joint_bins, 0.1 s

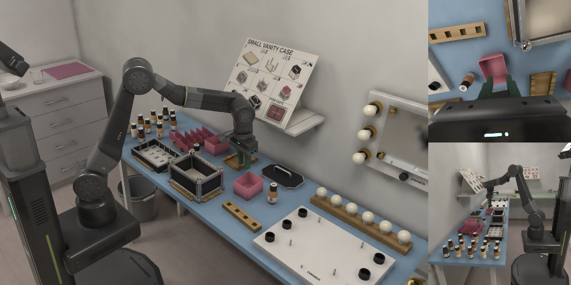R joints 32 35 68 2 73 -24, 512 -344 130, 9 -1 -100, 14 99 1, 29. Torso joints 245. Base. Camera -386 -1127 908, 60 63 -50, 73 -69 0

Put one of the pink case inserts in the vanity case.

129 131 128 130 124 117 67 128 128 128 128
